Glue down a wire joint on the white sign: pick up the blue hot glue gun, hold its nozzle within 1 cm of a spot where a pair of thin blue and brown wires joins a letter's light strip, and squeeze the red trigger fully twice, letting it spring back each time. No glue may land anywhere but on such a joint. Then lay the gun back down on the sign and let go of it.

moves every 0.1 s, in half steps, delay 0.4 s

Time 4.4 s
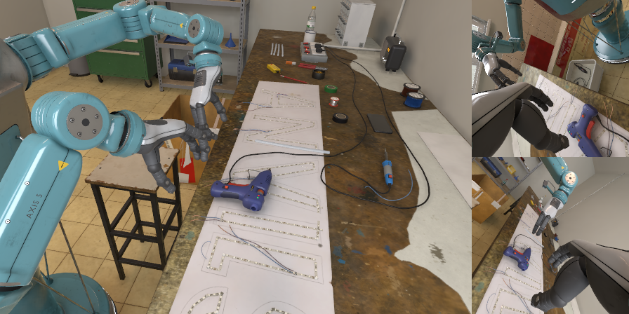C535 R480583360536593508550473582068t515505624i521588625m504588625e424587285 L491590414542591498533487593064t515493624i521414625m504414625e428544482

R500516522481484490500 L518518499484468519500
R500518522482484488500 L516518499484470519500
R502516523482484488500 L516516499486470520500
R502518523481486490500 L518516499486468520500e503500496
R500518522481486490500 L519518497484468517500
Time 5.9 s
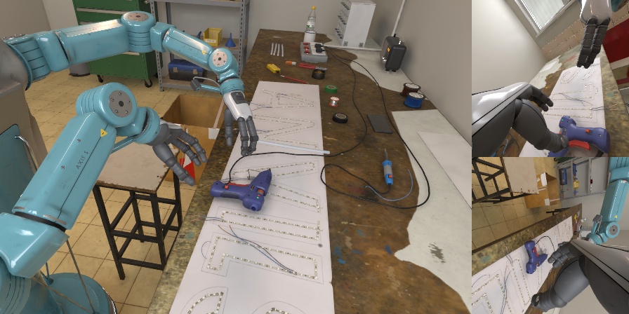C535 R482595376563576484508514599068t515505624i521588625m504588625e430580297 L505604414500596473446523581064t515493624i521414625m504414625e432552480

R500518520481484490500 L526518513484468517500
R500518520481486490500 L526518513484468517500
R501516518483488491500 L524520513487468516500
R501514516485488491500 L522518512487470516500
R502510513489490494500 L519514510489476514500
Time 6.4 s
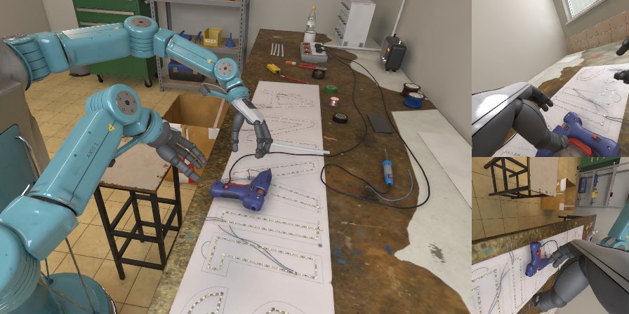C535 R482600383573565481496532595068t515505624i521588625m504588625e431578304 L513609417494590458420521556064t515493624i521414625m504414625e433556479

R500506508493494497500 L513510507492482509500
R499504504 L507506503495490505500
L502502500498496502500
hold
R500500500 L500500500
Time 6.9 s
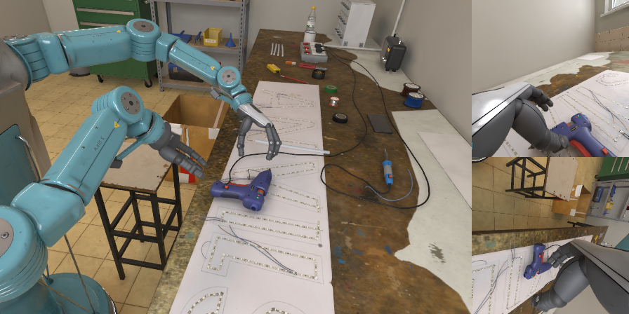C535 R483603386579558481490543590068t515505624i521588625m504588625e432577307 L518613419494585447407515534064t515493624i521414625m504414625e434557478

hold
L502502500
L509514498
L516528493
L525550488
L527562487500502500500
L517566487
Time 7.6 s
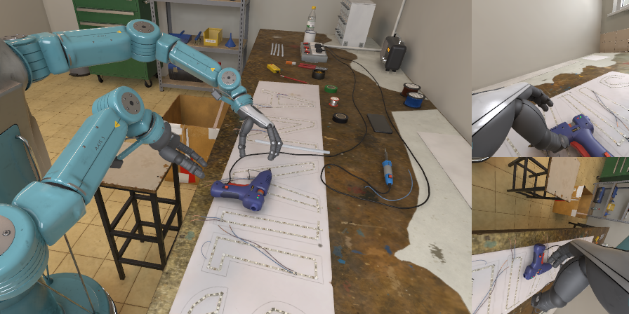C535 R483603387579558481490544589068t515505624i521588625m504588625e432576308 L519614419495584446406514531064t515493624i521414625m504414625e434558477

L507560487t500497500i500503500m500502500
L502552490t500495500
L499542494t501488500i500507500m500504500
L500530498t500495500i500504500m500505500
L500518500t500493500i500508500m500509500
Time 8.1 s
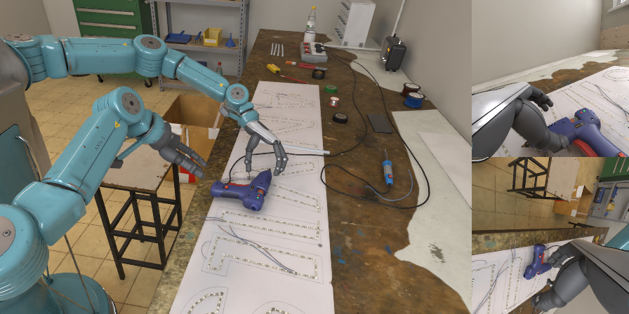C535 R483603387579558481490544589068t515505624i521588625m504588625e432576308 L524626417493584446406513532064t515493624i521414625m504414625e439567469

Lt499502500i500512500m500512500
Li500512500m500512500
Lt500495499i500502499m500500499
Lt501479496i500506498m500500499
Lt502466492i499512496m500502498
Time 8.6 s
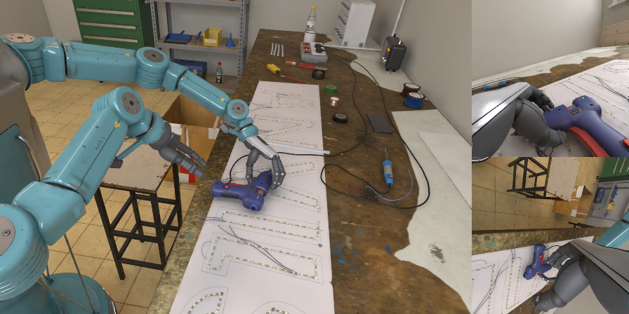C535 R483603387579558481490544589068t515505624i521588625m504588625e432576308 L524636415494584446406514532049t516484624i521421625m504420625e440574466

L500500500t502468491i499517495m500507497
Lt502469491i499523494m500512497
Lm500513496
Lt503470491
Lm501512497
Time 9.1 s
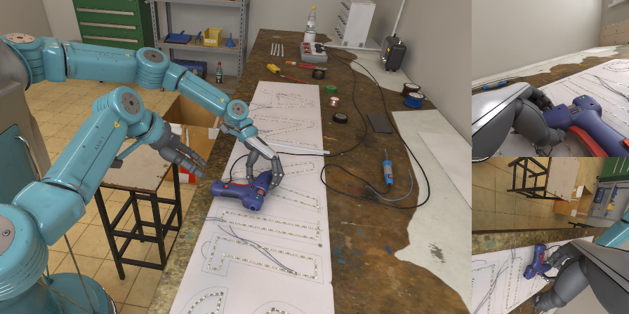C535 R483603387579558481490544589068t515505624i521588625m504588625e432576308 L524636415494584446406514532040t516481624i521425625m504426625e440574466

hold
hold
hold
hold
hold
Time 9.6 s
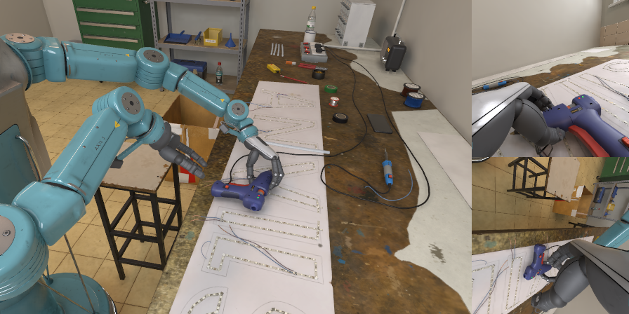C535 R483603387579558481490544589068t515505624i521588625m504588625e432576308 L524636415494584446406514532039t516480624i521426625m504427625e440574466

hold
L498500500500500498500
L498494500500498498500
L498488500498496500500
L500474500491492502500
L500468500483486505500t501475493i500517496m500508497
L499470496477480504500t503474493
L496478491475478505500t504470491i500519495m500510497
L494486489472478507500t506467490i499520495m500511497
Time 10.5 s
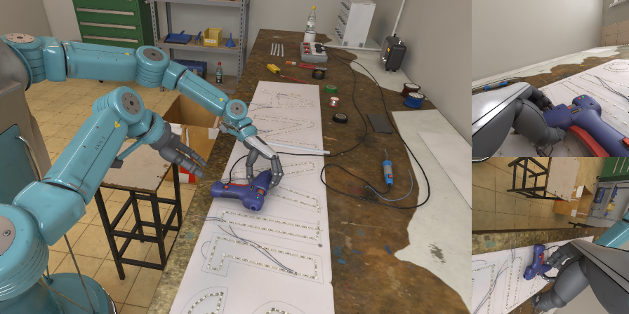C535 R483603387579558481490544589068t515505624i521588625m504588625e432576308 L523635415495584446406514531039t516481624i521426625m504427625e440573467

L494488487472478507500
L495490485472476507500
L497490485473476505500
L494496487475478505500
L496500491475480505500
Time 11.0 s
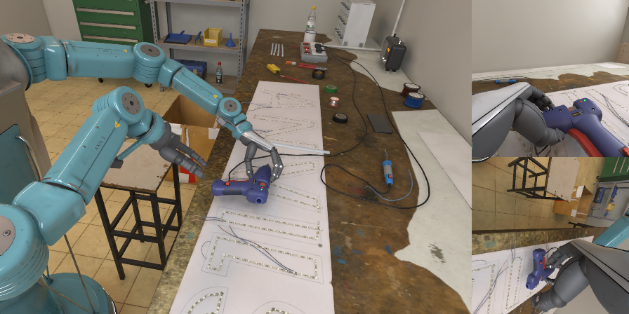C535 R483603387579558481490544589068t515505624i521588625m504588625e432576308 L523629413502572430402514512039t513481624i522427625m504427624e436573473

L497504495478482506500
L498506500485488505500
L498504500491494502500t507467490
hold
hold
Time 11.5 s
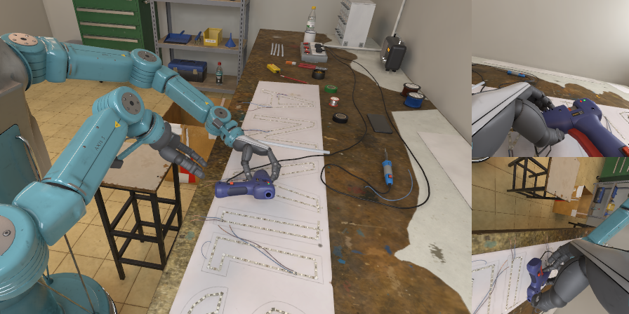C535 R483603387579558481490544589068t515505624i521588625m504588625e432576308 L522627409516552416401508487039t513481624i521427625m504427624e430581477

hold
R507508507500498498500e502492502 L498500500
R515520517501498494500e505486507 L496504499
R527536530504498491500e505484515 L492508499
R535548539504498489500e499500526 L490512500t508467490
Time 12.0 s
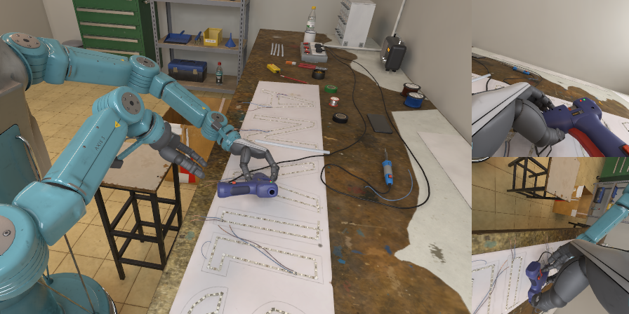C535 R483603387579558481490544589068t515505624i521588625m504588625e432576308 L522628409518548414402506482039t514481624i521427625m504427624e429583477

R540550536504498489500e496514534 L490508498
R539550530504496491500t500503500i500498500m500498500 L492506499
R542548516503498494500t500506500i500497500
R542544504t500502500i500498500
R535536496
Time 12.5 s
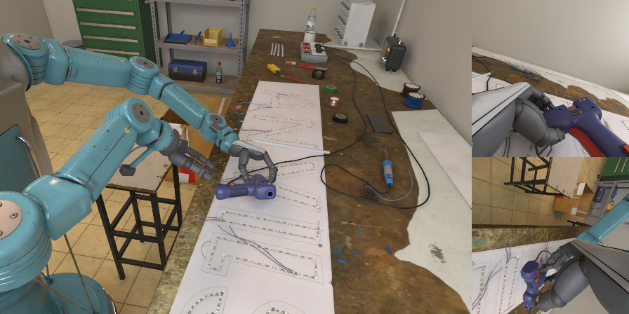C535 R488610392583554483491543590068t515505624i521588625m504588625e433574312 L521629409518548414402506482039t515481624i521427625m504427624e429584477

R530528493t500499500
R520520494
R511514496
R507508497
hold
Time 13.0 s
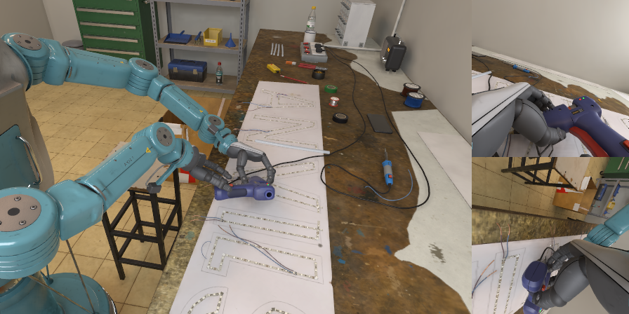C535 R499621396585550484492541591063t515508624i521586625m504586625e431579318 L520630408518548414402506482039t516481624i521427625m504428624e428585478

hold
hold
R504496501498498502500t500506500i500494500m500494500 L502500502
R506492501497494504500t500501500i500488500m500489500 L504500503
R506492501497496504500i500488500m500488500 L504498503
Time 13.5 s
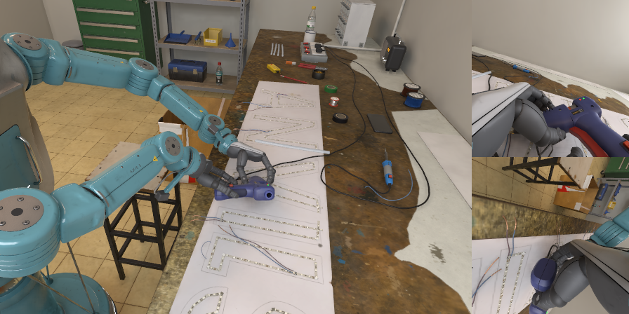C535 R502625395585550485492541591064t515507624i521586625m504586625e430581320 L520630408518548414402506483039t516481624i521427625m504428624e428585478

R502494498i500489500m500488500
R501496496t500511499i500497499m500499499
R501496494t501525497i500492498m500497498 Lt504466490m500509498
R501496492500500500500t503537493i499485496m500494497
Ri499482496m500490497
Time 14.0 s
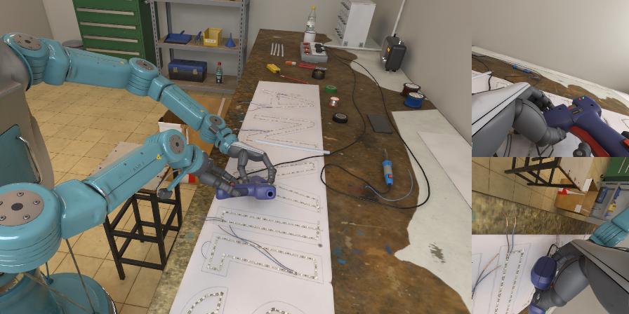C535 R503624395584552486489543590052t515509624i521575625m504576626e431579320 L521630409518548414402506483039t517481624i521427625m504428624e428585477

R501498496t502530492i499478494m500484496
Ri499478494m501482496
Rt502527492
hold
Ri500482494
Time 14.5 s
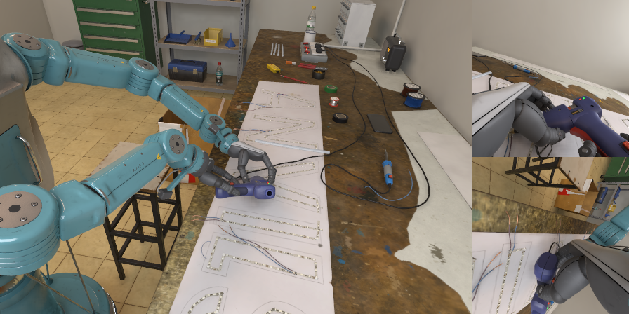C535 R503623394584552486489543590037t516522624i521571625m504576625e431579319 L521630409518548414402506483039t515481624i521426625m504427625e428585477

R500500498t502527492i500484495m500486495
Rt502525493i500485496m500487496
Rt501524494i499486496
R502500500t501512498i500493498m500493498
R502502502t501500500i500499500m501500500
R501502506500502500500t500499500i500501500m500501500
R501504506t500501500i500501500m500502500
Rt500503500m500502500
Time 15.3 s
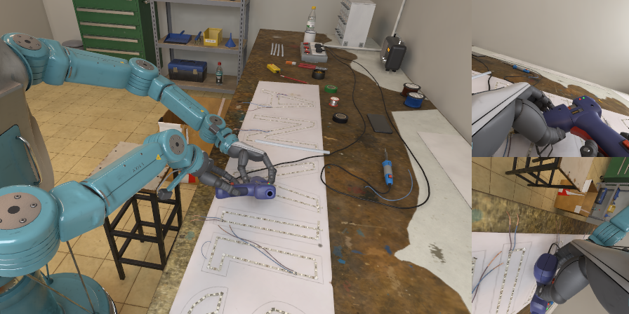C535 R503623394584552487488543590036t515520624i521569625m504574625e431579319 L521630409518548414402506483039t516481624i521426625m504427625e428585477

R500502500498502500500t501503499i500498499m500502499
Rt501499499i499505499m500507499
Rt501496500i499510500m500511500
Rt501495500i499511500
Rt500497500i500506500m500502500
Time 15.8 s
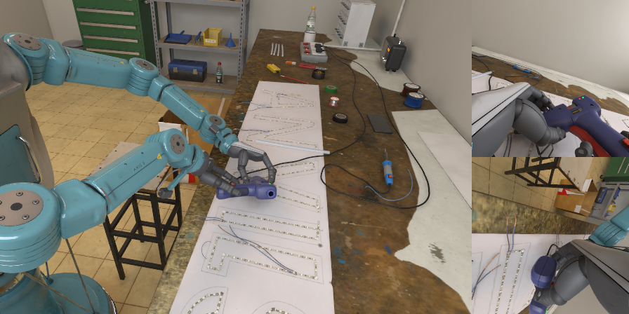C535 R503623395584552486489542590049t515513625i522575626m504577626e431579320 L521630409518548414402506482039t516480624i521426625m504427625e428585477

Ri500501500m500498500
Ri500498500
R500500502t500507500i500494500m500496500
R499500504t500513500i500489500m500491500
Ri500488500m500488500
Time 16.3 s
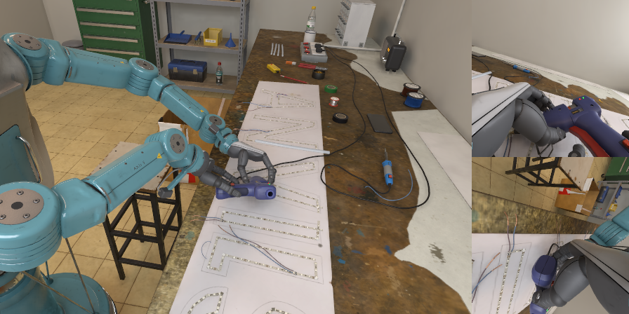C535 R503624395584552485489543590063t516509624i521586625m504587625e431579321 L521630409518548414402506482039t516481625i521426625m504427625e428585477

R500500500t500498500i500489500m500488500
R500500498t500505500i500497500m500500499
R501498494t501521496i500492498m500499498
R501496492t503535492i500486497m500497498
R501496494t503534491i499481496m501492498
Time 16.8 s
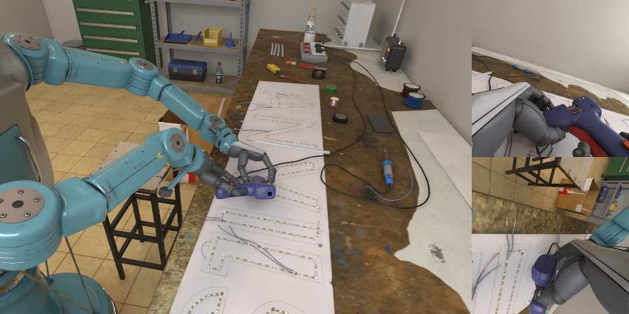C535 R503624395584552485489543590048t516514625i521577625m504578626e431579321 L521630409518548414402506483039t515481624i521426625m504427625e428585477

R501498496t502530491i499478494m501487497
Ri499478494m501484497 Lt507468490i499522494m500512496
R500500498t501526492
Rt501524493i499482495m500486497
Rt501519495i499487497m500489497
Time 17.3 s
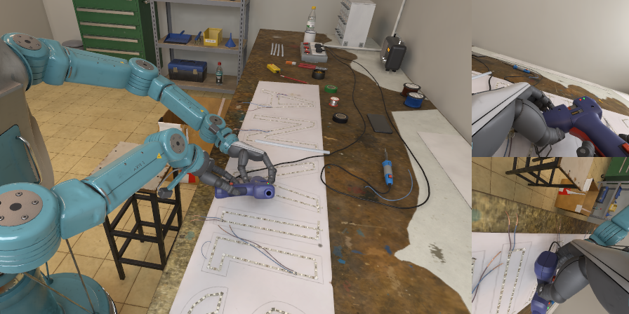C535 R503623394584552485489543590037t516524623i521574625m504578625e431579320 L521630409518548414402506483039t514480624i521426625m504426625e428585477

hold
Rt502522494i500486497
Rt501518496i500489498m500491498
R502500502t500506499i500496499m500497499
R501502504t500499500i499501500m500501500
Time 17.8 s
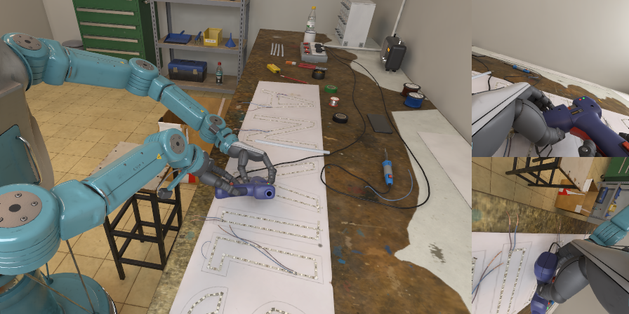C535 R503623394584552486489543590037t516522624i521571625m504576625e431579319 L521630409518548414402506483039t515481624i521426625m504427625e428585477

R499502504i499501500m500502500
R499502504t501502499i500500499m500502500
Rt501503499i500498499m500502500
Rt501498500i500501500m500505500
Rt501492500i500508500m500512500
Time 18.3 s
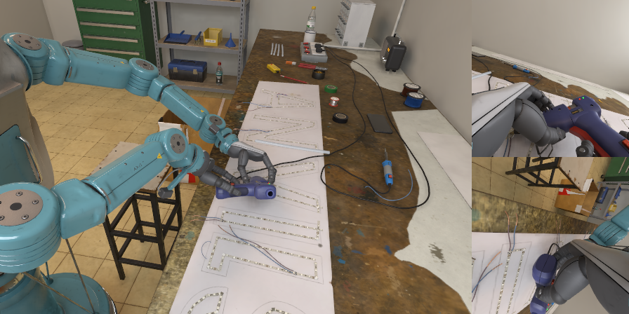C535 R503623394584552485489543590047t515516624i521577625m504578625e431579320 L521630409518548414402506483039t516481624i520426625m503427625e428585477

R498498502t501496500i500505500m501507500
R491490504t500492500i500509500m501508500
R480478508502500500500t500491500i500510500m500509500
R464462505t500490500i500510500
R451448501t500499500i500501500m500499500
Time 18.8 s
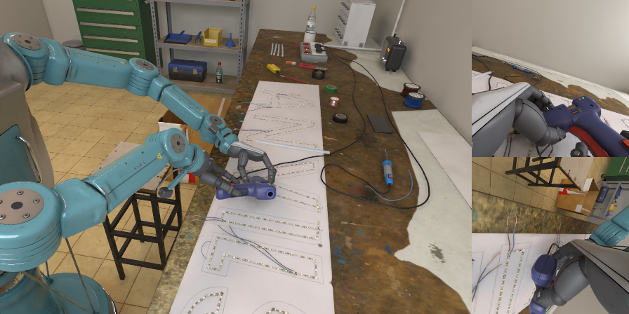C535 R503623395584552485489543590058t515511624i521582625m504586625e431579321 L521630409518548414402506483039t516481624i520426625m503427625e428585477

R444436481t500496500i500503500m500501500e510468455
R443432459t500492500i500507500m500507500e510456435
R438438439t500486499i500511500m500513500e507448418 L500494498504504501500
R436448431t500489499e501454419 L502490498510510500500
R444462441i500506499 L506488501519516497500
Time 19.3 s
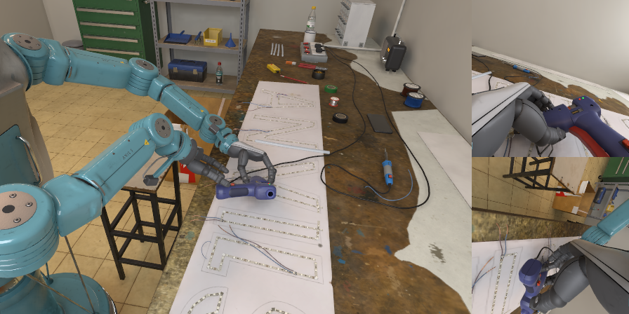C535 R495614395584552486489542590076t516502624i521592625m504594625e432576317 L521630409518548414402506483039t516481624i520426625m503427625e428585477

R458474455 L507494503525522497500
R478488476i500503499 L509500504527526497500
R494496491t500499500 L511502504527526499500
L512504502527524499500
L511504504527524497500t504467489i500521494m501510497
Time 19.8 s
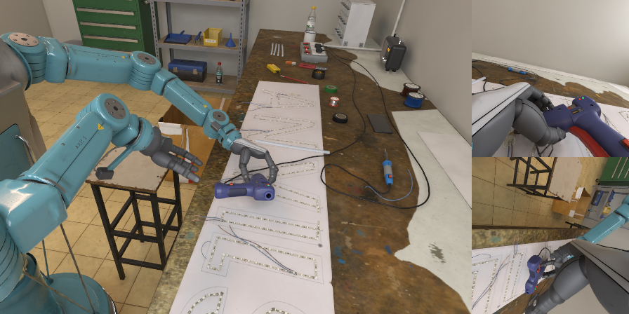C535 R480601381584552486489542590096t515489623i521604625m504606625e433566298 L521629409512556418401509492039t516481624i520426625m503427625e431580476

L508508501527524497500
L508512501525522499500
L504516499516516499500
L502522498511510498500t503475493i499516496m500508498
L500518500t501491498i500505499m500503499
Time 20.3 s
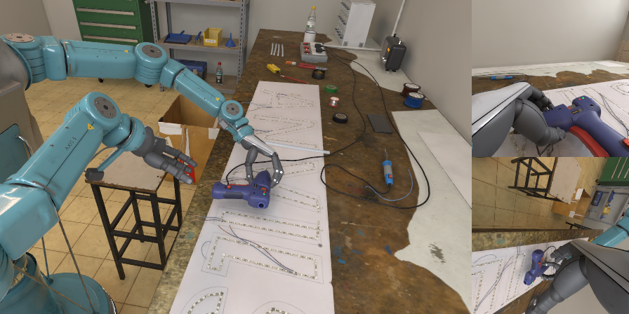C535 R478600379584552485489542590096t515487623i521606624m504606625e432565295 L523631410496575434402510517039t516481624i521426625m504427625e439571470

L500512500502502500500t500501500i500499500m500499500
Li500498500
Lt501501500i500498500m500498500
Lt501501500i500498500m500497500
Lt500506500i500495500m500494500
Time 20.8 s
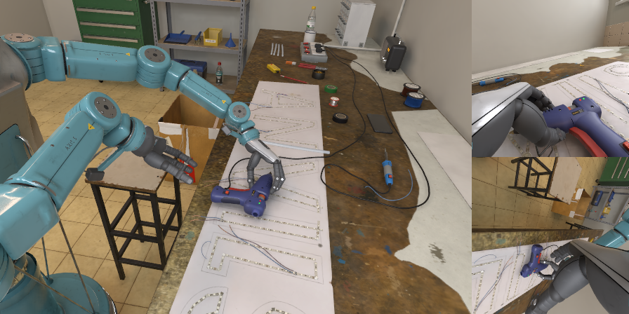C535 R478600379584552485489542590096t515488623i521606624m504606625e432565295 L524636411491582444405509529041t515482624i521426625m504427625e442572463

Lt500505500
Li500498500m500498500
Lt499503499i500498500m500498500
hold
L500498502t499504499i500496500m500496500
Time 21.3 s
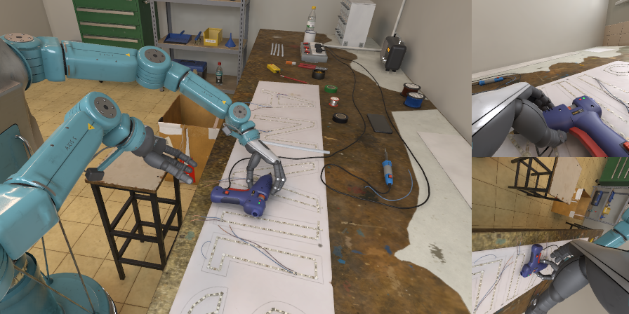C535 R478600379584552485489542590096t515488623i521606624m504606625e432565295 L524636410490582444405508529052t516487625i521421625m504421625e442572463

L500488502t499510500i500491500m500491500
L499476504t499510500
L499458506t500506500
L496444511t500500501
L484432517t501503500i500494500m500494500e487440534
L473426523t500509500i500489500m500489500
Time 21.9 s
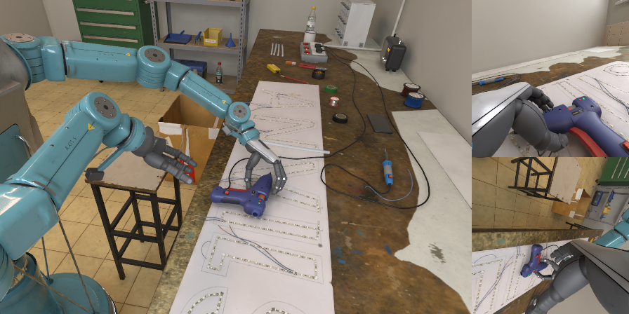C535 R478600379584552485489542590096t515488623i521606624m504606625e432565295 L524635411490582444405508529066t515495624i521414625m504414625e442570464

L466420528t500514499i500486500m500484501
L469424527i500490499m500488500
L474442521i500494499
L483462513
L493482507
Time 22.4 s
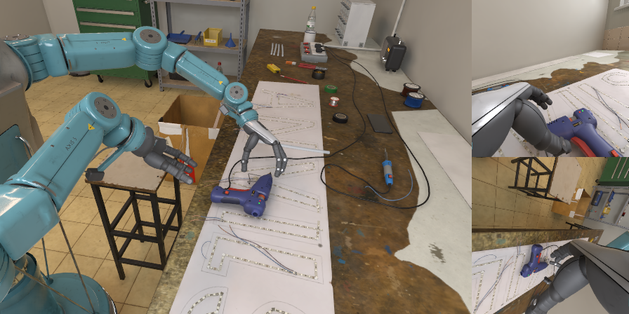C535 R478600379584552485489542590096t515488623i521606624m504606625e432565295 L521620414491582444405509529081t515501624i521405625m504406625e439559471

hold
hold
hold
hold
hold
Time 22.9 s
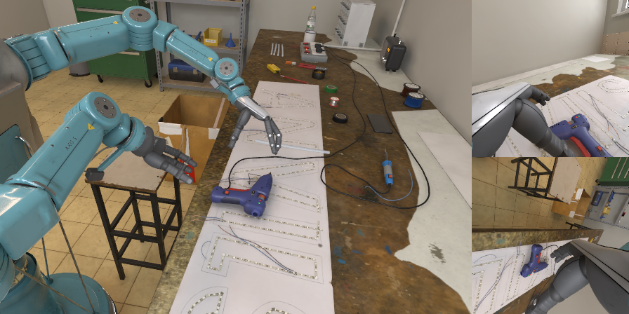C535 R478600379584552485489542590096t515488623i521606624m504606625e432565295 L515607419491582444405509529096t515512623i521394624m504394625e433549478

hold
hold
hold
hold
hold
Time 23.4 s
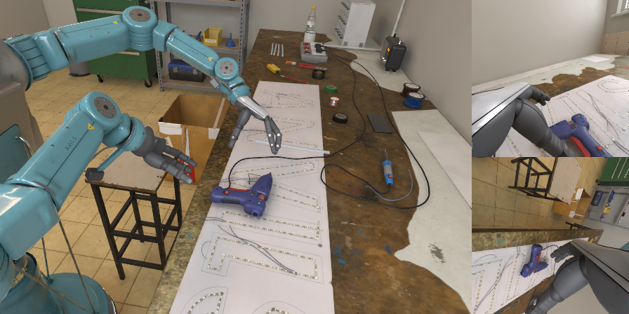C535 R478600379584552485489542590096t515488623i521606624m504606625e432565295 L515607419490582444405508529096t515512623i521394624m504394625e433550478

hold
hold
hold
hold
hold
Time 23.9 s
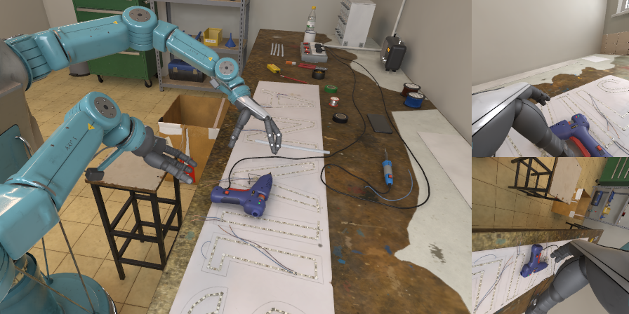C535 R478600379584552485489542590096t515488623i521606624m504606625e432565295 L515607419490582444405508529096t515512623i521394624m504394625e433550478

done
